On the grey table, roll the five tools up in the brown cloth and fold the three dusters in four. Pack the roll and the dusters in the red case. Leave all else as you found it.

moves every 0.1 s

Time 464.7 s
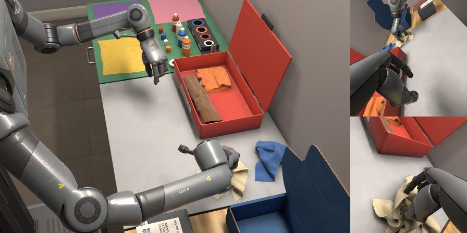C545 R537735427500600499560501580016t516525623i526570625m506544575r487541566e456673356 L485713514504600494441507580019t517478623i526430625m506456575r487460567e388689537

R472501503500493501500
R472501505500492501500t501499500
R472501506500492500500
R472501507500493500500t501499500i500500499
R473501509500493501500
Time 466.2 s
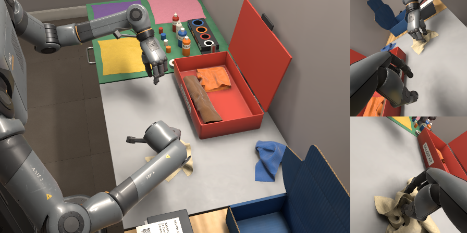C545 R495736446500600498523502597008t516530623i525563624m506544569r487541561e447676349 L485713514504600494441507580019t517478623i526430625m506456575r487460567e388689537

R481501521501494501500m500500502r500500502
R482501522501493500500r500500503
R482501522500494500500m500500502
R483501522500495500500m500500502r500500502
R486501520500495500500i500501500
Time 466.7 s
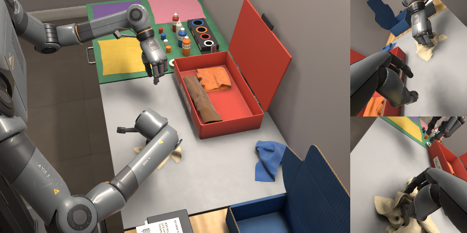C545 R485736458500600498512502599008t516529623i525563624m506544572r487541564e449679354 L485713514504600494441507580019t517478623i526430625m506456575r487460567e388689537

R490501516500496500500
R495501510500497500500m500500501r500500501
R497501505
R499501502
hold
hold
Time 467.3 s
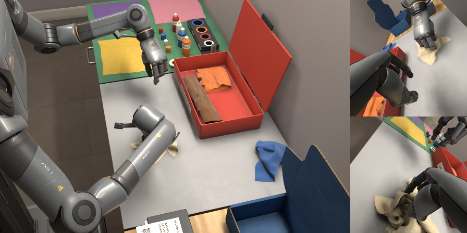C545 R482736462500600498508502600008t516529623i525564624m506544573r487541565e450680358 L485713514504600494441507580019t517478623i526430625m506456575r487460567e388689537

R501498500m500500501 L500500498500499500500
R501493500 L500501495500498500500
R501485500 L500503490501495501500
R502479499 L499504485501492501500
R508478497501503500500 L499505481501490501500e493509489
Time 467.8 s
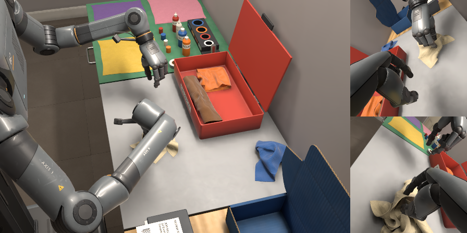C545 R483730462500600498508502600008t517530623i525564624m506544574r487541565e452679357 L485714510503600495435506575019t517478623i526430625m506456575r487460567e387691535

R515480494501506500500 L499507479501489501500
R521485491500506500500t500494500i501505500m500500501r500500501 L500507480501489500500
R526489489500505500500 L500506482501490500500
R528494487500506500500 L500507483501490501500
R527499486500507500500 L500509483501490502500
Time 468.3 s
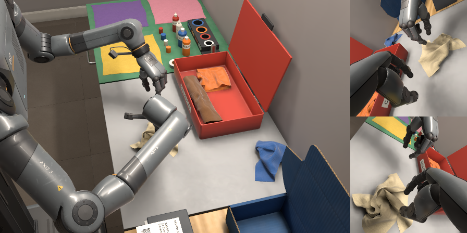C545 R495722457500600499519501598016t517524623i526569624m506544575r487541566e454675355 L484718499502600498421503561019t517478623i526430625m506456575r487460567e384695529

R522505487500508500500 L500508484502490502500
R517510489500508500500 L499507486502492502500
R511510492500505500500 L499505491501494502500
R506506496500503500500 L500503495
R502503499 L500502498500499500500
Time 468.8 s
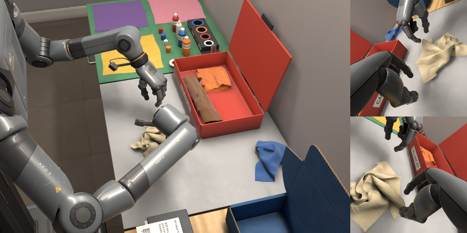C545 R503726451499600499530501595016t517524623i526569624m506544575r487541566e453675354 L484722493499600500413499550019t517478623i526430625m506456575r487460567e384697526

hold
hold
hold
R500500498 L501500499
R500500496 L503501497
R500500492 L505503493500499500500
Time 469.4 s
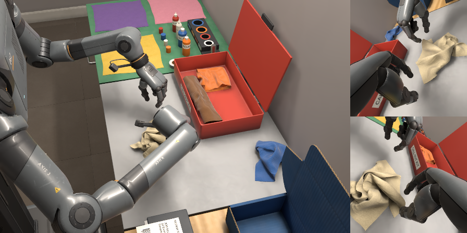C545 R503726451499600499530501595016t517524623i526569624m506544575r487541566e452675353 L485722493499600500413499549019t517478623i526430625m506456575r487460567e384697525

R500500489 L506504490
R500501487 L507506488500498500500
R499503486 L508508487500498500500
R499505487 L508510487500498500500
R499506487 L506511487
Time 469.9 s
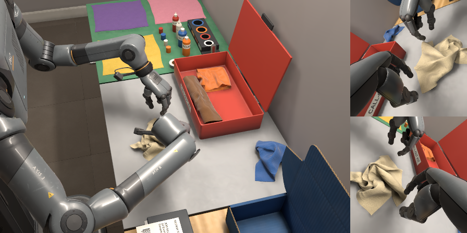C545 R503728444499600499530501595016t517524623i526569624m506544575r487541566e449674349 L489726486498600500411499546019t517478623i526430625m506456575r487460567e388698522

R499509489 L505513489
R498512493 L504514491
R499512496 L502514495
R500511499 L500513498
R500508501 L500510500
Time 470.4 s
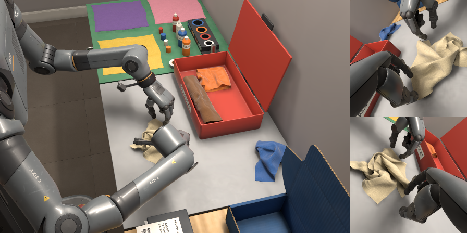C545 R503734440499600499530501595016t517524623i526569624m506544575r487541566e447676347 L491734482499600500411499546019t517478623i526430625m506456575r487460567e388699519

R500505500 L500506500
hold
hold
hold
R499500501 L500500501
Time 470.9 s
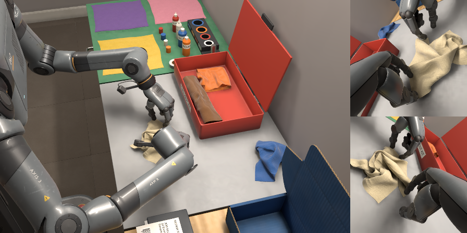C545 R503735440499600499530501595016t517524623i526569624m506544575r487541566e446676348 L491735482499600500411499546019t517478623i526430625m506456575r487460567e388699518

R500502501 L500502501
R500503500 L500503500
R500503500 L499503500
R500503500 L499503500
R500502500
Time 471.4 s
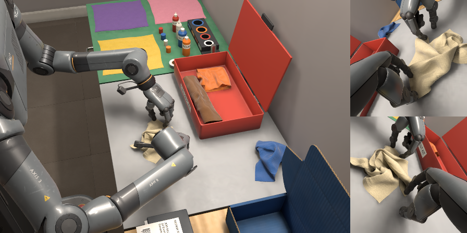C545 R503736440499600499530501595016t517524623i526569624m506544575r487541566e446677348 L491736482499600500411499546019t517478623i526430625m506456575r487460567e387699518

R500502500 L499504500
R500503500 Lt500497500i500502500
R500504499i500500501 L499503500t501493499i500506499m500500497r500500498
R500504499499500500500 Lt501492499i500507499r500500497
Lt500495499m500500497r500500497
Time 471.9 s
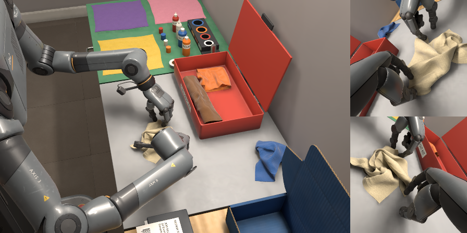C545 R503736440500600500530500595016t517524623i525568625m506544575r487541566e446677348 L491736482499600500411499546009t517472623i525436624m506456572r487460564e387699518

R500504499 L501503500t500499500i500501500m500500497r500500497
L501503500m500500497r500500497
Lt500501501i500498501r500499498
Ri500502500 L500503501t500502501
Lm500500501r500500501
Lm500500502r500501502
R500504498 Lt500498500i500502500
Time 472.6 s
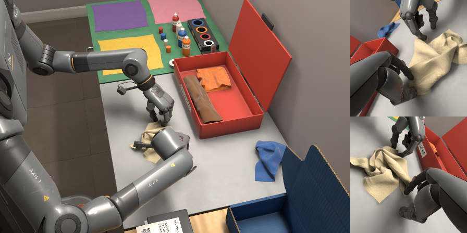C545 R503736440500600500530500595016t517524623i526569625m506544575r487541566e446677348 L491736482499600500411499546008t517471623i525437624m506456570r487460563e388699518

R501503495 Lt500494499i499505499m500500499r500500499
R502504493i500501501 Lt500492498i499507498m500500497r500500497
R503504492 Lt500493498
R503504491 Li500504499m500500497r500500497
R503504491i500499500 Lm500500497
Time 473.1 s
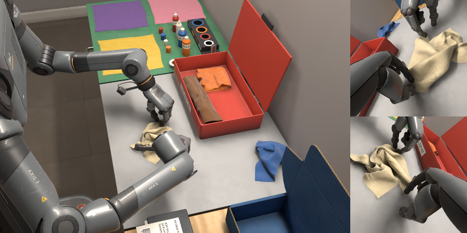C545 R504736437500600500530500595017t517524623i526571626m506544575r487541566e445676347 L491737482499600500411499546000t517464621i524444622m506456567r487459559e387699518

R503504491i500498500 L501503500t501498500m500500497r500499498
R503504492 Lt501498500
R503504492i500498499 L500503500t501497500i500501500m500499498r500499499
R503504492i500498499 Li500502500r500499499
R503504492 Lr500499499
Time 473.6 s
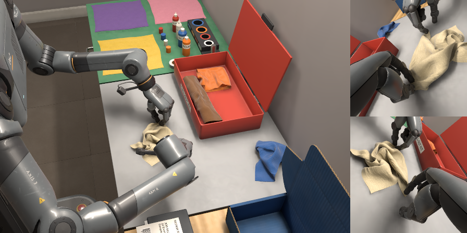C545 R505736434500600500530501595016t517524623i526569625m506544575r487541566e445675345 L491737482499600500411499546000t517462621i524445622m506455563r487458557e388699518

R503504492 L500504500t500497500i500503500r500499499
R503503491
R503504491 Lt501496499i500503499
R502504494 L500504500t501496499i500504499
Ri500499501
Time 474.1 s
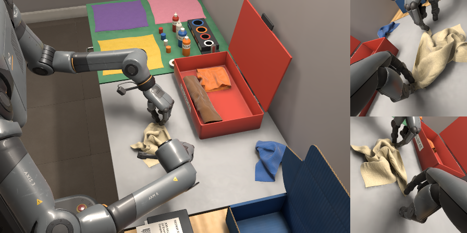C545 R506736431500600500530500595016t517524623i526569625m506544575r487541566e444675344 L491736482499600500411499546000t517462622i524447623m506455563r486457556e388699518

L500503501t501496499
hold
Lt501495499
hold
Li500504499
hold
Li500505498
R501504498i500499499 Lt501494498
R501502498
R501498498
R500492499499499500500
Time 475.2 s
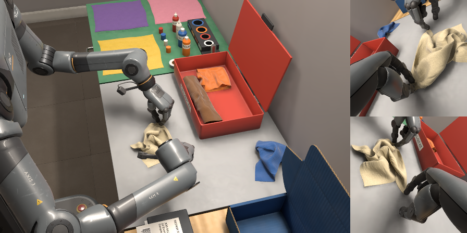C545 R506735430500600499530501595016t517524623i525568625m506544575r487541566e444674344 L491736482499600500411499546000t517461622i524446623m506455563r486457556e387699518

R500488503500496500500i500501500
R500489507500491500500
R499491512500489500500
R499494516500489500500
R499496517500491500500
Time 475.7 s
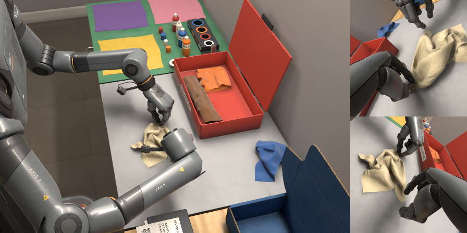C545 R505730436500600499513501599016t517524623i526569625m506544575r487541566e448674346 L491736482499600500411499546000t517461622i524446623m506455563r486457556e387699518

R498499516500493500500
R498500512500495500500
R499500508500497500500
R500500504
hold
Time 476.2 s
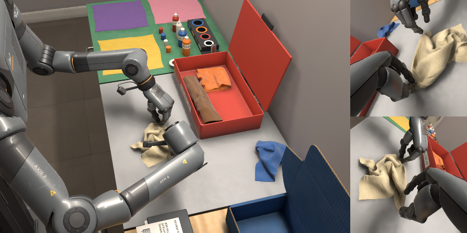C545 R505730441500600499507501600016t517524623i526569625m506544575r487541566e451675351 L491736482499600500411499546000t517461622i524446623m506455563r486457556e387699518

hold
R501501504500497500500
R501502507500495500500
R502503509500494500500
R502503508500495500500
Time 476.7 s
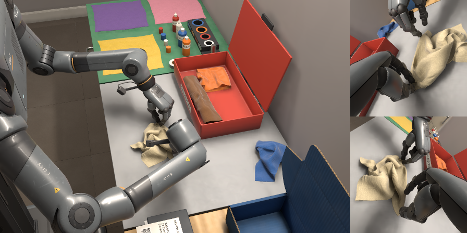C545 R505731444500600499500501600016t517524623i526569625m506544575r487541566e453675353 L491736482499600500411499546000t517461622i524446623m506455563r486457556e387699518

R501502505500497500500
hold
hold
R500504500
R500508500500500501500
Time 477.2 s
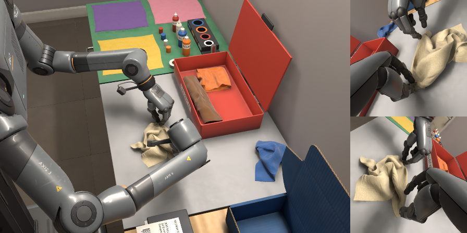C545 R505732444500600499498501600016t517524623i526569625m506544575r487541566e453676355 L491736482499600500411499546000t517461622i524446623m506455563r486457556e387699518

R500509501
R500508501
hold
hold
R501500500
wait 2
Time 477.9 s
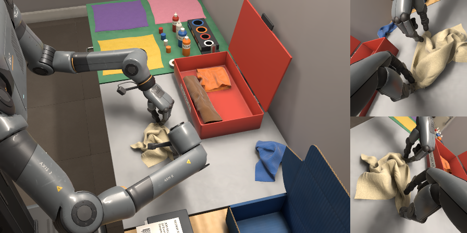C545 R505735444500600499498501600016t517524623i526569625m506544575r487541566e453677356 L491736482499600500411499546000t517461622i524446623m506455563r486457556e387699518

hold
R500501501
R500502501
R500503500
R501504500
R501504500
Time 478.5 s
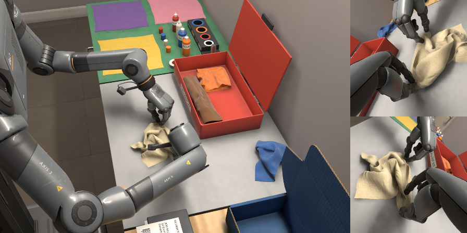C545 R505736445500600499498501600016t517524623i526569625m506544575r487541566e453677356 L491736482499600500411499546000t517461622i524446623m506455563r486457556e387699518

R500503500
R500503500
R501504500
Ri500500501
hold
Ri500501501
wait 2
R500503499i500502500
hold
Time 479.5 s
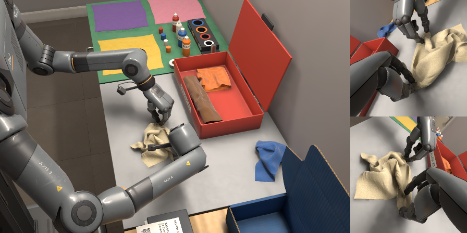C545 R505736445500600500498500600016t517524623i525568625m506544575r487541566e453677356 L491736482499600500411499546000t517461622i524446623m506455563r486457556e387699518

Ri500502500
Rt500500501
Ri500502501
Ri500502501
Rt500505500i500495500
R501504499t500507500i499494500
Ri499493499
Rt500506500i499494500
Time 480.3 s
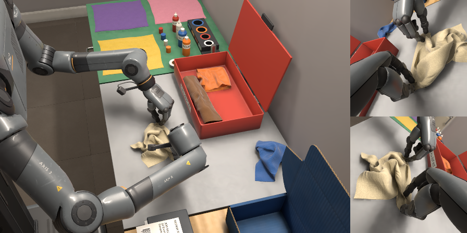C545 R505736445500600499498501600008t517529624i525563625m506544575r487541566e453677356 L491736482499600500411499546000t517461622i524446623m506455563r486457556e387699518

Rt500506500i499494500
R500503500t500507499i499495500
Rt500507499i499493499
Rt500506499i499493499
Rt501506499i500498499
R501504499i499494498
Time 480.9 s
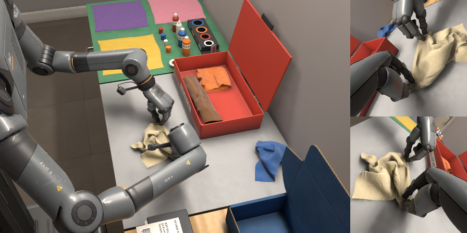C545 R505736445500600500498500600000t516535624i525559626m506544575r487541566e453677356 L491736482499600500411499546000t517461622i524446623m506455563r486457556e387699518

Rt502510497i499489496m500500498r500500498
Rt502513496i499486495m500500497r500500497
Rt502512496m500500497
Rm500500497r500500497
Rm500500497r500500497
Rm500500497
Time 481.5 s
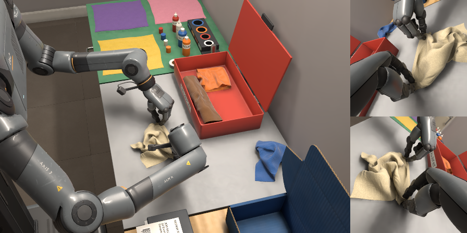C545 R505736445500600500498500600000t515540623i524554624m506544570r487541562e453677356 L491736482499600500411499546000t517461622i524446623m506455563r486457556e387699518

R500503499i499491497m500500497r500500497
R500504499m500500497
Rm500500497r500501497
Rm500500497
Rm500500497
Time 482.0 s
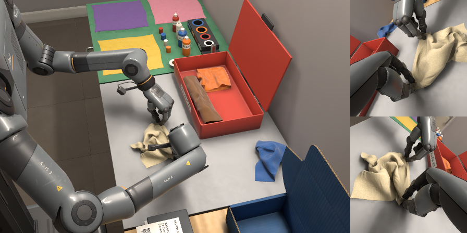C545 R505736445500600500498500600000t515539623i524554624m506544565r487542558e453677356 L491736482499600500411499546000t517461622i524446623m506455563r486457556e387699518

Rm500501498r500501499
hold
R501503499r500501499
hold
R500504499
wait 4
R500501498 L501501499501501500500
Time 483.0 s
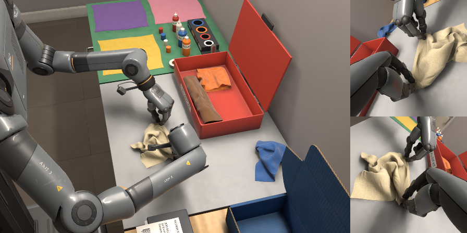C545 R505736445500600499498501600000t515539623i524554625m506545563r486543556e453677356 L491736482499600500411499546000t517461622i524446623m506455563r486457556e387699518

R500497498 L501497498501503500500
R499489498500499500500 L501490497500507500500
R498481497500498500500 L502483495500511500500
R496477496 L501479494500513500500
R494475496500498500500 L500477494500515500500
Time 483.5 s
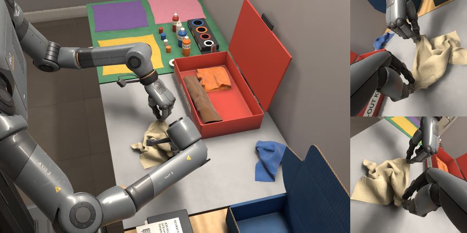C545 R503728443500600499496501600000t515539623i524554625m506545563r486543556e453674353 L491729480499600501421499562000t517461622i524446623m506455563r486457556e392697521

R492474495 L499478495500515500500
R491474494500498500500 L497480495499515501500
R488476494 L494480496499515501500
R487477495500498501500 L493479496500515500500
R486476494 L491478495500514500500
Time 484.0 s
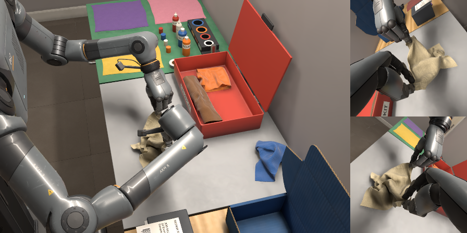C545 R498714440500600499492501600000t515539623i524554625m506545563r486543556e453669347 L489717477499600501442499582000t517461622i524446623m506455563r486457556e399693524

R486477494 L489476494500512500500
R485479494 L486475493500510500500
R484480494500500500500 L484476493500508501500
R485483495 L484479493500506501500
R488487496 L485483495500505500500
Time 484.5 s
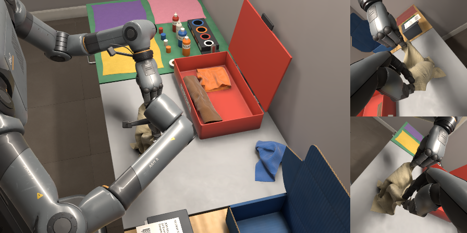C545 R489703437500600499492501600000t515539623i524554625m506545563r486543556e450664340 L481704473500600501456499590000t517461622i524446623m506455563r486457556e401691527

R492492498 L489488496500503500500
R496495499 L494493498500502500500
R498498500 L498497499
hold
hold
hold
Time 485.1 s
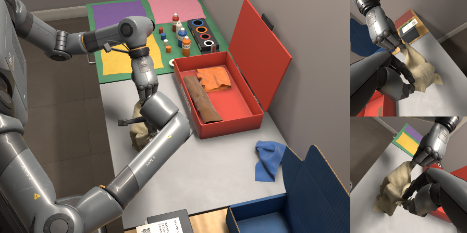C545 R488701436500600499492501600000t515539623i524554625m506545563r486543556e449662339 L479701472500600501459499591000t517461622i524446623m506455563r486457556e401691528

hold
R499497499 L499497500499500500500
R498492498502500500500 L497492500498500500500
R495486497504500500500 L494486500497500499500
R492480496505500500500 L491481499495500498500
R488476494507500501500 L487476498493500497500
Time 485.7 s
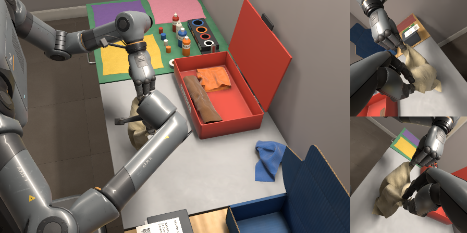C545 R486695435500600504492496600000t515539623i524554625m506545563r486543556e447661336 L476696472501600496459504591000t517461622i524446623m506455563r486457556e400691528

R484476492508500501500e481498486 L483475498493500497500e489506497
R479479491508500501500 L478479497492500497500
R476484490508500501500 L474484496492500497500
R473489491507500501500 L472489495494500497500
R471493491505500500500 L470493495496500498500
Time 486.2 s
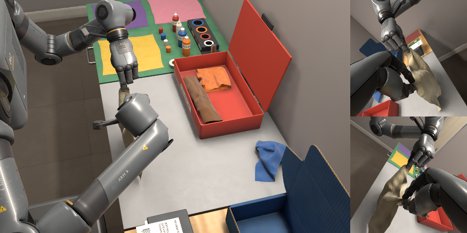C545 R474685431498598519493481598000t515539623i524554625m506545563r486543556e433659327 L464685469508598482459520589000t517461622i524446623m506455563r486457556e390695527

R470496491503500500500 L469496495497500499500
R470499492502500501500 L470499494
R472507493499499501500 L473507493500500501500
R475515494497499500500e478499494 L476515493502500502500t501495499e473504496
R481519496496500500500e483500496 L481519495503500502500
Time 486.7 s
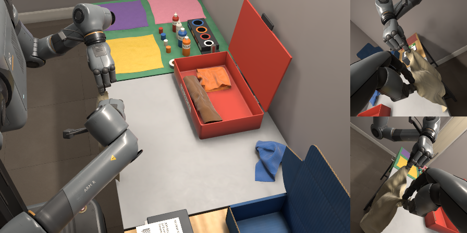C545 R458687426498598521493479598000t515539623i524554625m506545563r486543556e418657321 L448687466508598481459521589000t517461622i524446623m506455563r486457556e375697526

R486518497497500500500 L486518496503501502500
R491514498498500500500 L491514498502501501500
R495509500 L495509499
R498504500
L500501500
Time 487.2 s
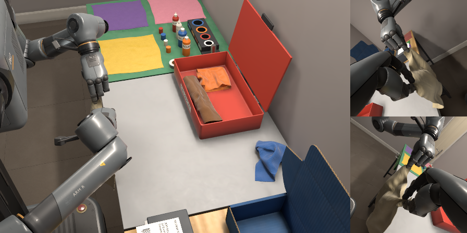C545 R454693425498598518493482598000t515539623i524554625m506545563r486543556e414657320 L444694464507598484460518590000t517461622i524446623m506455563r486457556e368697525

hold
hold
hold
hold
hold
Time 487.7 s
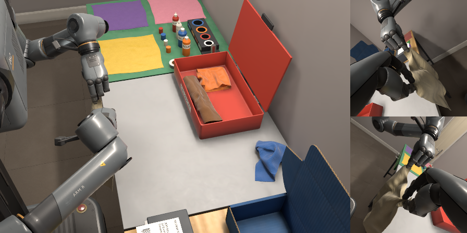C545 R454693425498598518493482598000t515539623i524554625m506545563r486543556e414657320 L444694464507598484460518590000t517461622i524446623m506455563r486457556e368697525

hold
R500504500499500500500 L500503500501500500500
R500508500498500500500 L500508500
R501515500498500500500 L501515500502500501500
R501521501497500500500 L501522499503500502500
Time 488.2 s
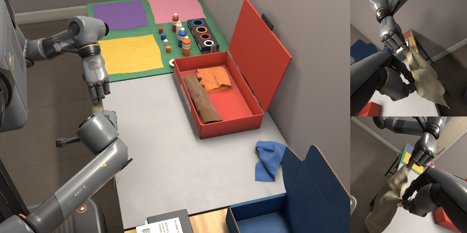C545 R454697425498599515493485599000t515539623i524554625m506545563r486543556e415657321 L444697465506599486460516590000t517461622i524446623m506455563r486457556e367697525

R501527501496500499500 L501527499504500502500
R503530501495500499500 L503530500504500502500
R506530502495500500500 L506530501505499502500
R510529503495500500500 L509530502505500502500
R514527505495500499500 L515527503505500501500
